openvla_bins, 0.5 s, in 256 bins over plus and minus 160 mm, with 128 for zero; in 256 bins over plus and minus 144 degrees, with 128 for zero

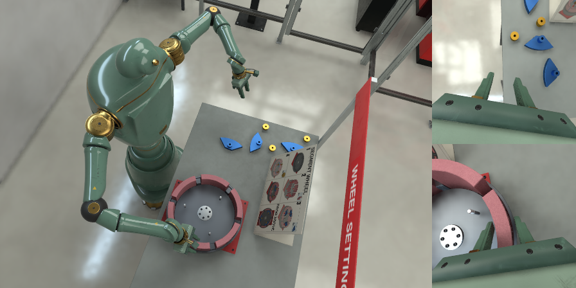R -92 442 1302, 41 52 75, -29 85 -44, 44. L 152 -271 1567, 27 59 76, -51 76 -41, 44. Base. Camera 2307, 6 -44 -90

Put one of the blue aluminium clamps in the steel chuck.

132 107 94 128 128 128 102 128 128 128 128 128 128 101 128 128 128
